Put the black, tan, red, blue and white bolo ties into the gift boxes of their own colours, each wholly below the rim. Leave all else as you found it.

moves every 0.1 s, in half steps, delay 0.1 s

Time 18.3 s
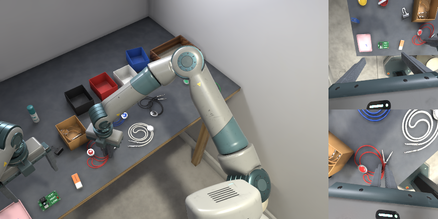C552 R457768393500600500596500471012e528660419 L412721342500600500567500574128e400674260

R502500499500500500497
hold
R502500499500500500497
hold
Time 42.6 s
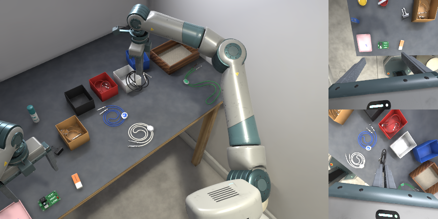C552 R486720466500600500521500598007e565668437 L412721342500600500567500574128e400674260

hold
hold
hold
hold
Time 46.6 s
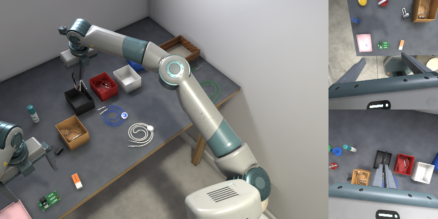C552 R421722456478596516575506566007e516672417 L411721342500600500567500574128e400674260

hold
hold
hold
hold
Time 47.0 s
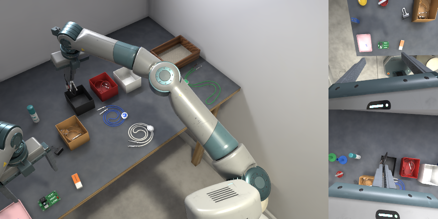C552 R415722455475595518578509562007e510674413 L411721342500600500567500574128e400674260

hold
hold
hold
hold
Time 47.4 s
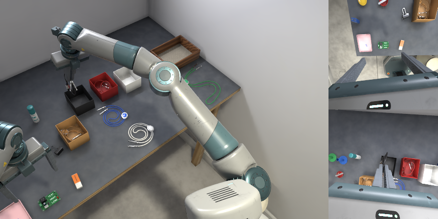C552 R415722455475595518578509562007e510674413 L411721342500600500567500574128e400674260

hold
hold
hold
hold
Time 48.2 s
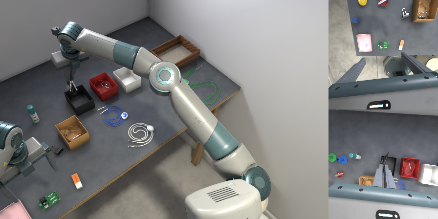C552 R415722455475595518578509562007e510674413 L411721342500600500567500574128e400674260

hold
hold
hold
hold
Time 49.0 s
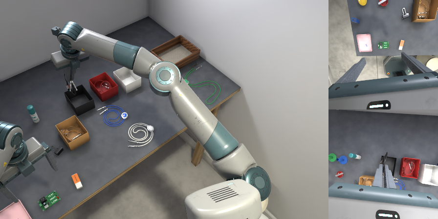C552 R415722455475595518578509562007e510674413 L411721342500600500567500574128e400674260

R509548490493504492500
R509572490492504490500
R506582493492504490500
R503584501495502493500
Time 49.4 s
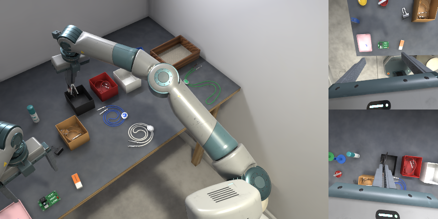C552 R415728454478596515579508560007e509677413 L412721342500600500567500574128e400674260

R499582509
R501576519
R509572527
R520564533499500498500
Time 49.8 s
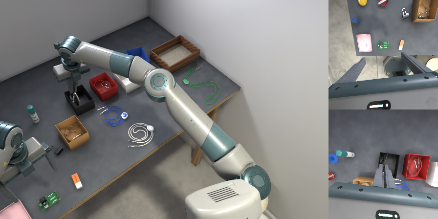C552 R415742455481597513580507559007e507684415 L411721342500600500567500574128e400674260

R529560534498500496500
R528562525498500494500
R521566515
R510568504498500496500
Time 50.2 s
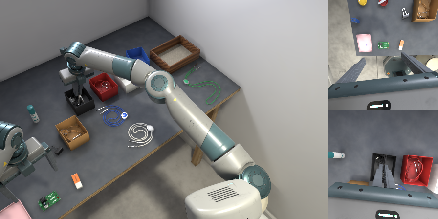C552 R418753461483598512580507559007e508690418 L412721342500600500567500574128e400674260

R504562498498500496519
R502544495
hold
hold
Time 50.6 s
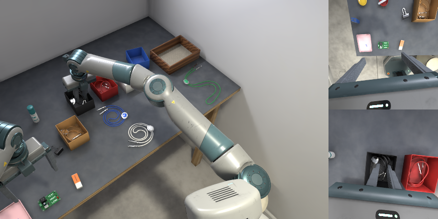C552 R418763461485598511580505559026e507696419 L411721342500600500567500574128e400674260

hold
hold
hold
R504466498501500502500e498484490
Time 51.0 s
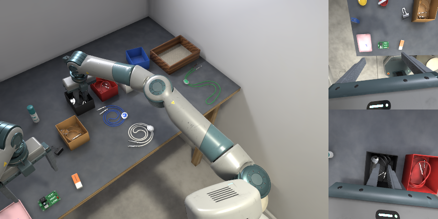C552 R419764461485598511580505559026e507696419 L412721342500600500567500574128e400674260

R505432496502500504500
R512396493505502507500
R526386485503506507504
R550408473500518504500
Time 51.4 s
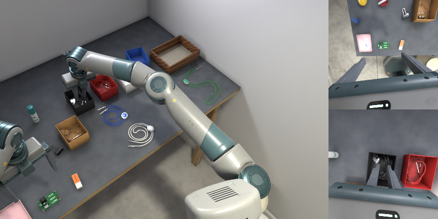C552 R419756461484598512580506559026e509690419 L411721342500600500567500574128e400674260

R574440459492530501503
R595472446488540498500
R609490438486546497503
R615498434485548495500e595448532
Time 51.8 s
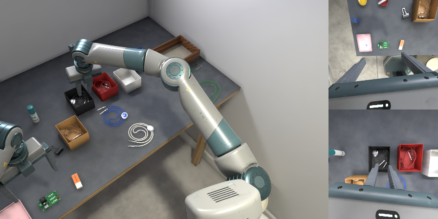C552 R428744455484598513588508548033e522677424 L412721342500600500567500574128e400674260

R617500433485548495504e590452526
R617500433485548495500e586456521
R615500434485548495503e583462518
R615502434486548493500
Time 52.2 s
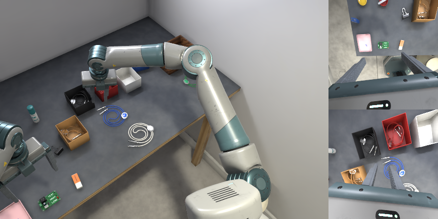C552 R446744444488599510597510522040e539668429 L412721342500600500567500574128e400674260

R617502433486548493503
R617502433488548492500
R617500433488548492503
R615502434490548491500
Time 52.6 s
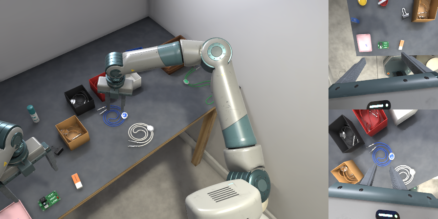C552 R464744434493600506600508495046e554662431 L412721342500600500567500574128e400674260

R615504434490548491503e574494511
R612512435493550492500e570502513
R606522437493548492500e566514519
R593532447495544493500e554518517
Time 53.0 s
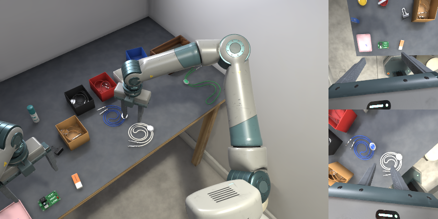C552 R483745423497600502595503468052e567659432 L412721342500600500567500574128e400674260

R575536456496536495500e540516514
R547528472497524497500
R524516484499512498503
hold
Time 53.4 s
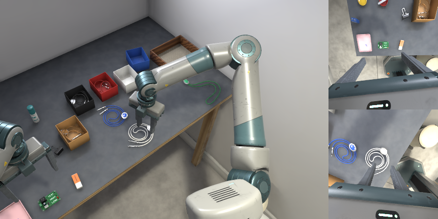C552 R495750415500600500585501448052e576661434 L412721342500600500567500574128e400674260

hold
hold
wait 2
R502498499
hold
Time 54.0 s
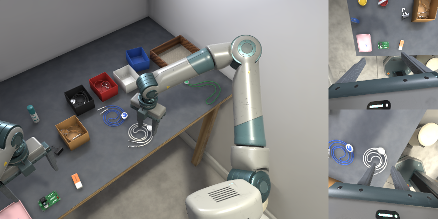C552 R496751414500600500584500446055e576661434 L412721342500600500567500574128e400674260

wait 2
R500522496500504500500
R500546494500506500500
R499570492500506500500
R498576494e474544521
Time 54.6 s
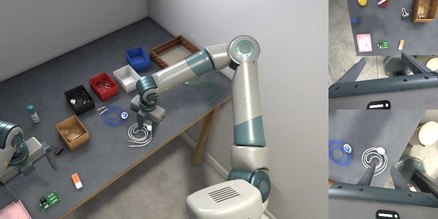C552 R496756414500600500583500445055e575662435 L412721342500600500567500574128e400674260

R500570496e480554525
R500556496e486550523
R501536497
hold
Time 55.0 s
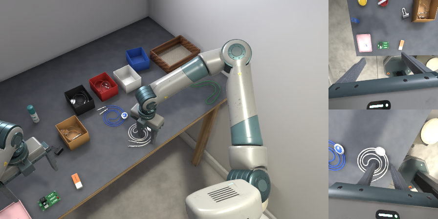C552 R496767413500600500583500444055e572669438 L412721342500600500567500574128e400674260

R501504497500502500500
R502500499500502500460
R502498499500500500460
R502498499500500500465
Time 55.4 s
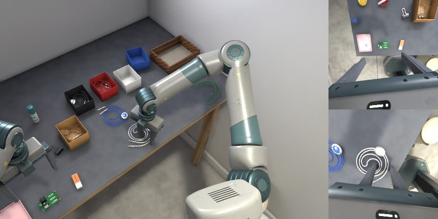C552 R496768413500600500582500443032e571671439 L412721342500600500567500574128e400674260

hold
hold
hold
hold
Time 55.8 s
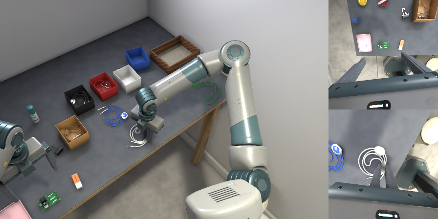C552 R496768413501600500582500443014e571671439 L412721342500600500567500574128e400674260

hold
hold
R500472500501500502497
R500442500
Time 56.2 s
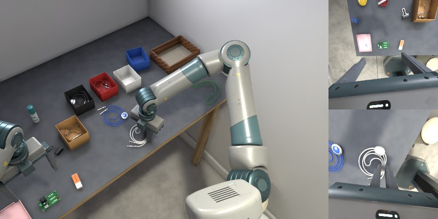C552 R496768413501600500582500443014e571671439 L412721342500600500567500574128e400674260

R499408503
R499392507500498500500
R491386521500490500500
R484390539499478498500e507470484
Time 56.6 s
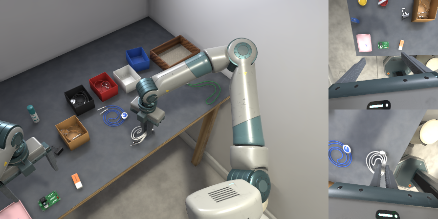C552 R495754414500600500583501444014e575667437 L412721342500600500567500574128e400674260

R476400557499466498500
R470408575499458498500
R467416584500454500500
R465422590500452500500
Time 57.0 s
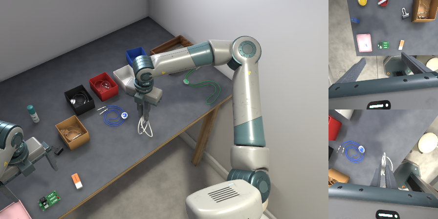C552 R491738424500600500592500460014e576663435 L412721342500600500567500574128e400674260

R462428593500452500500
R461436596503450501500
R460448598505450502500
R459460601508452503500e450508499
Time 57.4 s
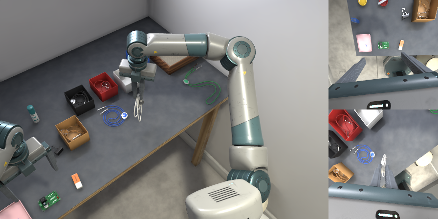C552 R485727440500600499599500487014e571664435 L412721342500600500567500574128e400674260

R459472605510452504500e450512499
R456484611511452506500e446516500
R455492613513452505500
R453498614513452505500
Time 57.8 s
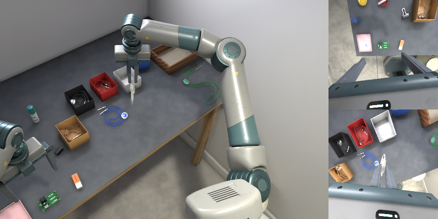C552 R478722457497600503599502514013e564665435 L412721342500600500567500574128e400674260

R453502614515452505500
R453504614515452505500
R455504613517454504500
R456502609517456504500
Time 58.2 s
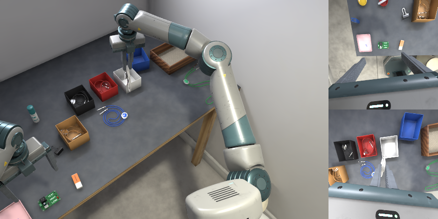C552 R471723476494600508591503541013e553670436 L412721342500600500567500574128e400674260

R463502595514462503500
R470502575512470502500
R482500546509480501500
R492498523
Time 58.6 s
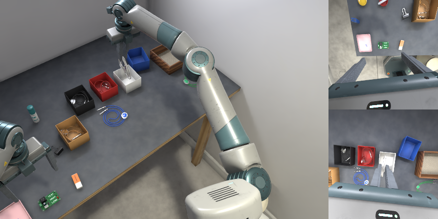C552 R465723492490599512581501559013e540675433 L412721342500600500567500574128e400674260

R499498507
hold
R501498497503500501500
R501498497
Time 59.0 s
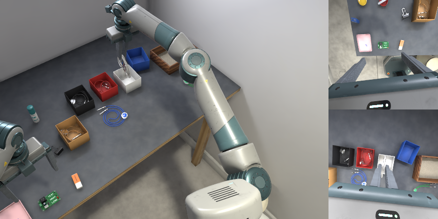C552 R464723493490599513579500561013e536676432 L412721342500600500567500574128e400674260

hold
hold
hold
hold
